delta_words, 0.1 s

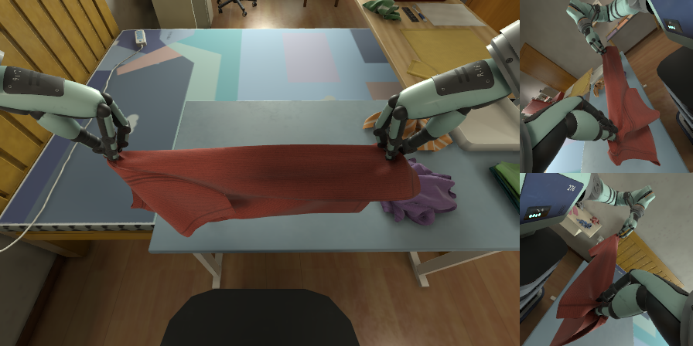R 170 229 186, 0 100 -1, -98 0 21, 0, tips 11 33 106, 18 42 105, 4 42 106. L -189 230 186, 0 100 0, -92 0 -40, 0, tips 10 -36 105, 19 -40 105, 4 -44 107. Base. Head 0 50. Camera 1371, 0 83 55, 100 0 0

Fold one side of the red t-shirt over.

R right 1 down 4 away 7t506534482i497479488m501489493 L down 5 away 7t506467483i496519489m500514492 E500499
